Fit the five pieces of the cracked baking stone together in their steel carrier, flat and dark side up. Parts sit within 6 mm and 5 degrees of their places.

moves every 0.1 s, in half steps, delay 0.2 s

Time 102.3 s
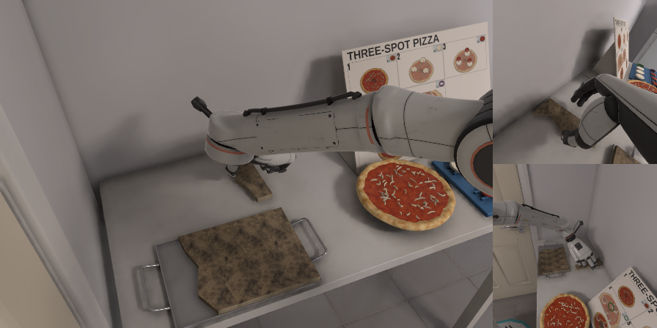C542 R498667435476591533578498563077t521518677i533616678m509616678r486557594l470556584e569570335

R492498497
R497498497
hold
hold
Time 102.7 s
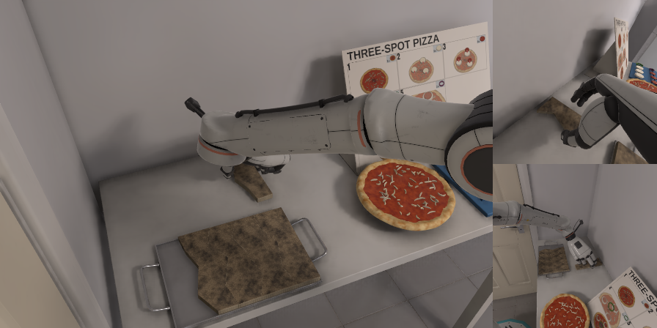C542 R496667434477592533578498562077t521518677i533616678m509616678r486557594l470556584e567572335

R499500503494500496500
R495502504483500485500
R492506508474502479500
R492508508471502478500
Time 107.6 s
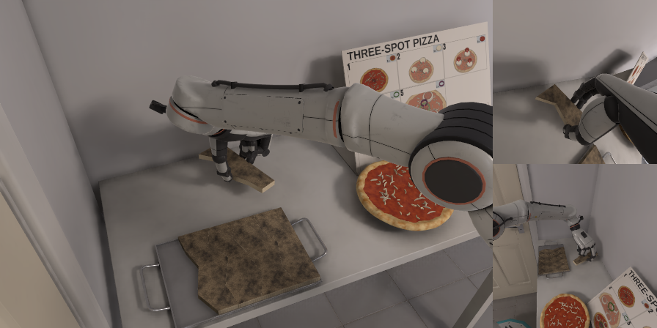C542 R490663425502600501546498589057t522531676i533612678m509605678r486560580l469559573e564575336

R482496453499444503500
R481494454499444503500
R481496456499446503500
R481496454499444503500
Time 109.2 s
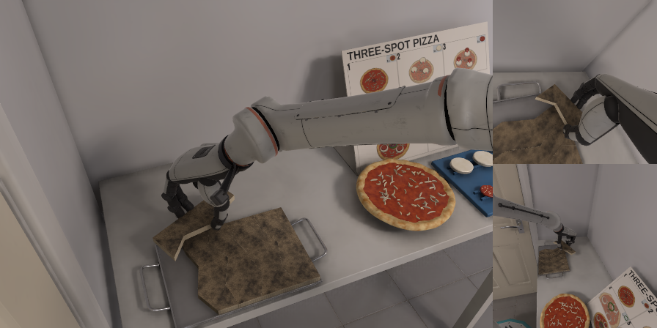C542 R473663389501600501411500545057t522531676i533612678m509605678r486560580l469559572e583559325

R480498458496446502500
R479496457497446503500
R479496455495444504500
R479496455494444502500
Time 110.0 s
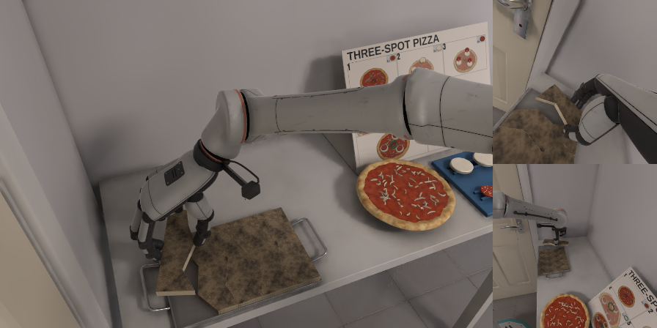C542 R464662371500600501405500468057t522531676i533612678m509605678r486560580l469559572e574565331

R493518483496480502500
R500512494
R502504499498498501500
R502502499
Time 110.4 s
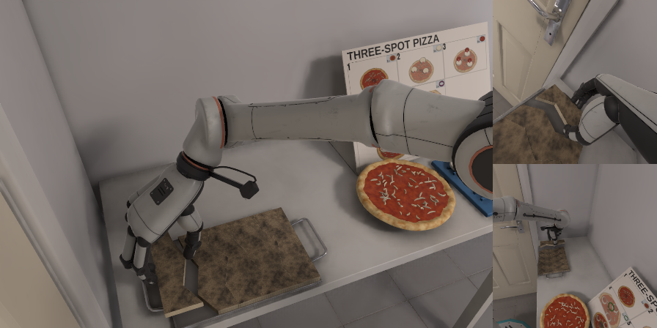C542 R460667365499600500417499444057t522531676i533612678m509605678r486560580l469559572e568571334

hold
hold
hold
R511498495507500491500
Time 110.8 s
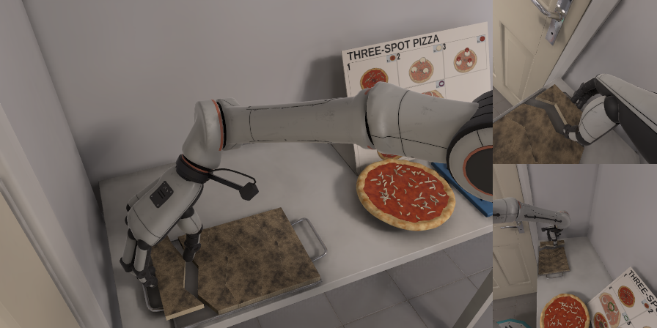C542 R460668365499600499418498443057t522531676i533612678m509605678r486560580l469559572e567571335

R518498492514500481500
R519498490516500480500
R516500491513500486500
R508506494
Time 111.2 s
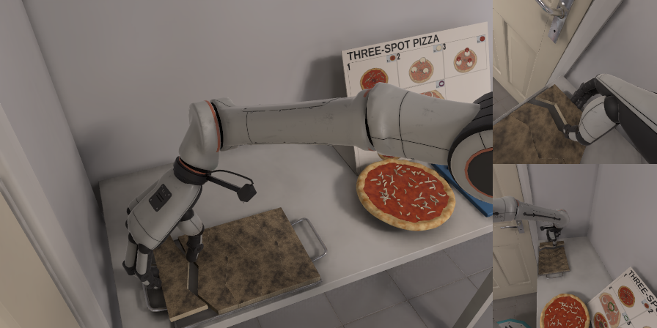C542 R463668364506600504418507443057t522531676i533612678m509605678r486560580l469559572e567571333

R504510498
R502508499499498498500
R501502497
R500498496
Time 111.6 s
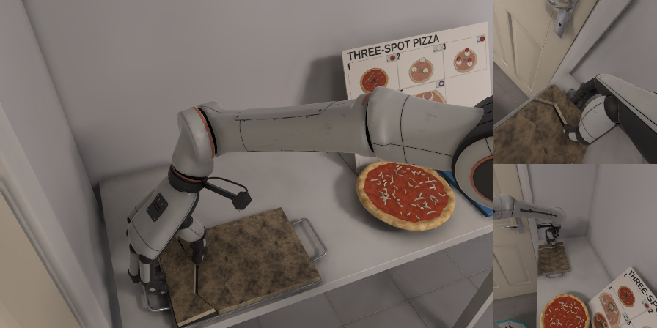C542 R465670363512599510419515444057t522531676i533612678m509605678r486560580l469559572e566570331

R501498497498500501500
R502500499497500499500
R501502502497502499500t502523495i500491499m499488497
R503502501497502499500t501508499i500497500m500496499
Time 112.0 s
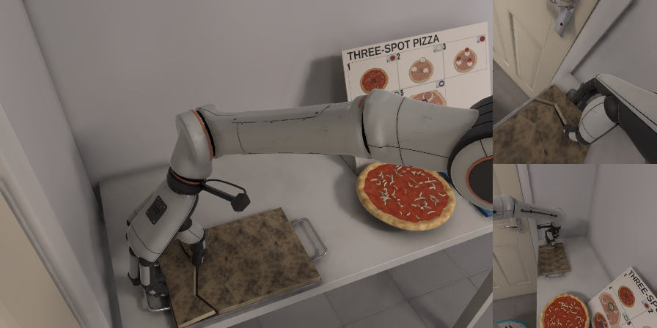C542 R465671363513599509419516443057t522531676i533612678m509605678r486560580l469559572e565571332

Rt500499500i500501500m500501500
Ri500501500m500502500
Rt500499500i500502500m500503501
Rt500499500i500503500m500504501
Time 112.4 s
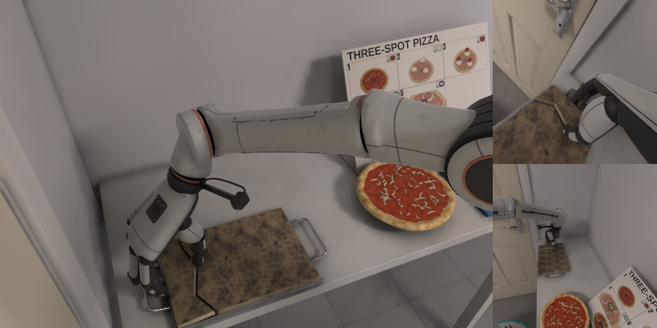C542 R465671363513599507419515444060t522528677i534613678m509606677r486560580l469559572e565572332

Rt500493500i500506500m500508501r500499502l500499502
Rt500490500i500507500m500513501r500496504
Ri500503500m500514501r500498508l501497507
Ri500499500m500506500r500499506l501498504
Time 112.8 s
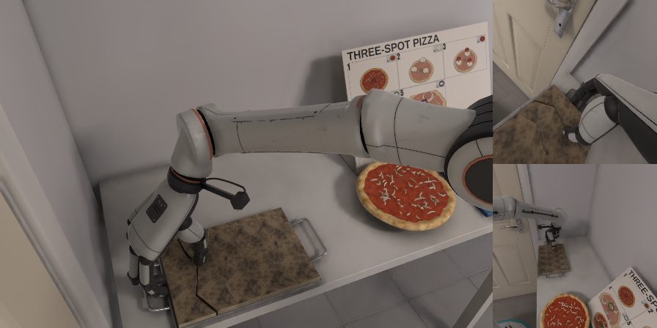C542 R465671363513599507419515444064t522526677i534616678m509607677r486560580l469559572e565572332

Ri500497500m500500499r500500504l501498507
Rt500499500i500496500m500499500r500500503l501499506
Rm500498500r500500503
Rr500500503
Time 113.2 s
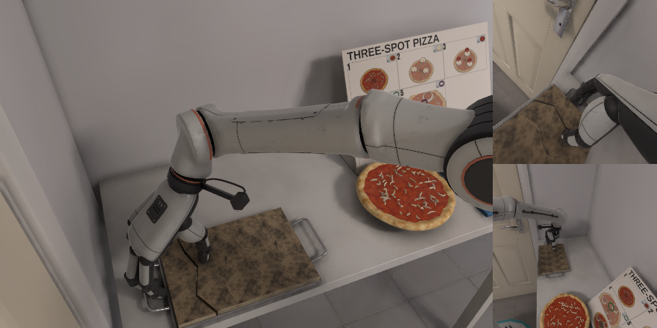C542 R465671363514599507419515444079t522518677i534618678m509618678r486557588l469556579e565572332

Rr500500503l500500501
R500496500r500500503
R497484499
R495470498t500497500i500503500m500503500
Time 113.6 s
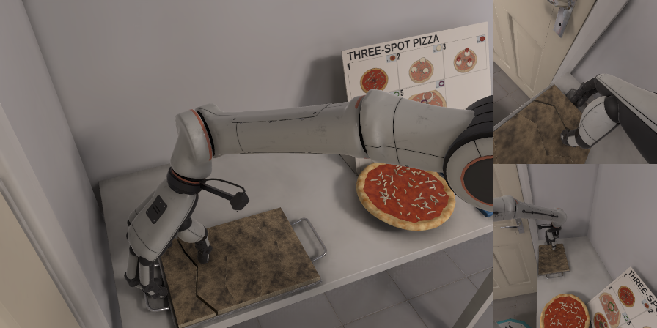C542 R465672363514599507419515444077t522518677i534615678m509616678r486557592l470555584e565572332

R499458498t500491500i500509500m500508500
R504446498501498502500t500489500i500510500m500510500
R514414496502498510500i500507500
R525388492501500519500
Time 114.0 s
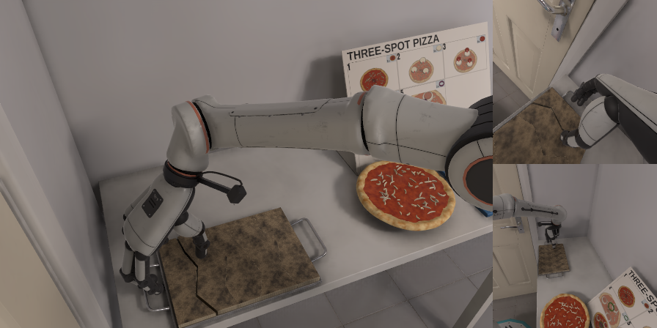C542 R464666363514599507419515444084t522514677i534619678m509619678r486557594l469555584e566571331

R538384486503500527500t500499500
R546402485505498533500
R548438484506498534500
R548472484503498533500
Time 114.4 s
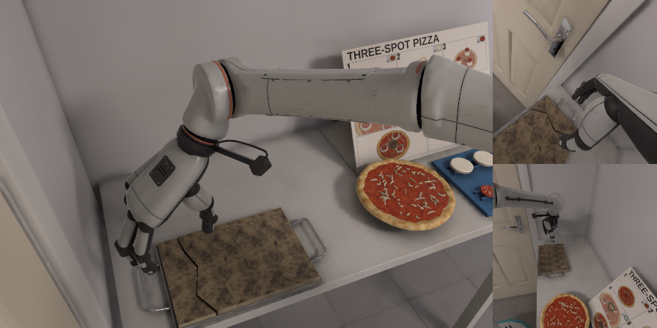C542 R468645361500600510418505443099t521506677i534626678m509626678r486557594l469555584e579561325

R547494482502498532500
R544500486504498529500
R531502491504500520500
R518502497503500512500
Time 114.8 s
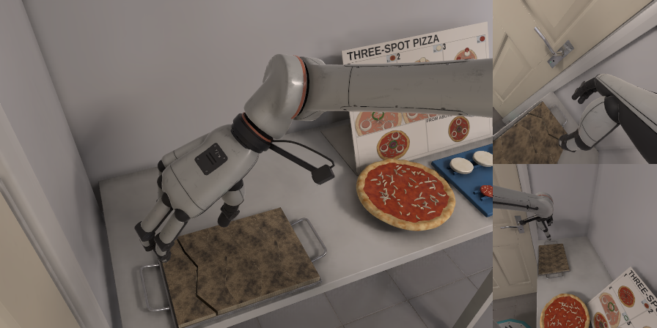C542 R476636357474596513420486442099t521506677i534626678m509626678r486557594l469555584e598552315

R509502496
R506500498499500503500
hold
hold
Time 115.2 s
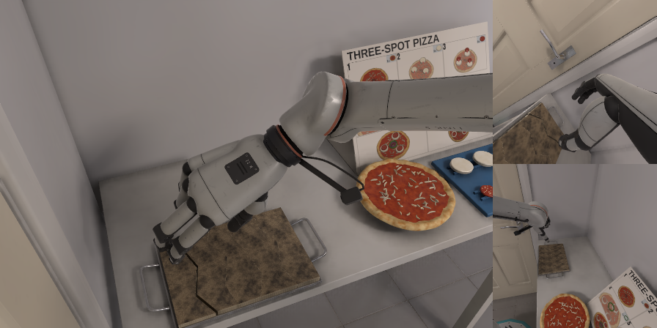C542 R480636356463591516422478441099t521506677i534626678m509626678r486557594l469555584e605551311

hold
hold
hold
hold
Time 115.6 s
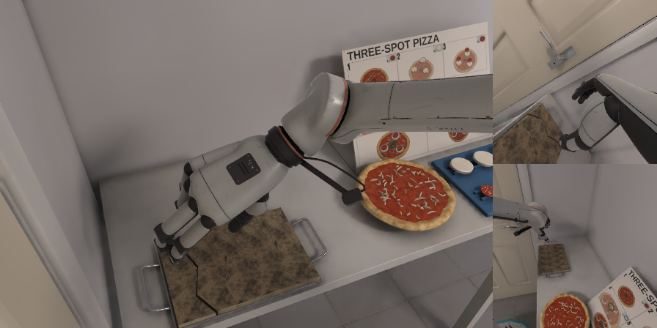C542 R480636356462591515422478441099t521506677i534626678m509626678r486557594l469555584e605551311

hold
hold
hold
hold
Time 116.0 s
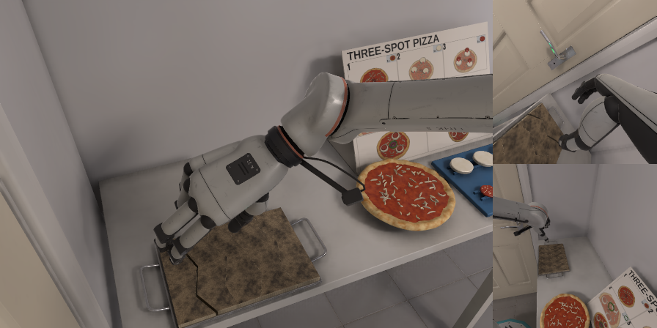C542 R480636356462591515422478441099t521506677i534626678m509626678r486557594l469555584e605551311

hold
hold
hold
hold
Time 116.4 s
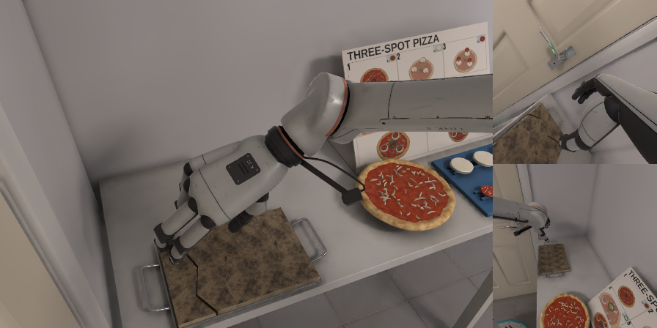C542 R480636356462591515422478441099t521506677i534626678m509626678r486557594l469555584e605551311

done
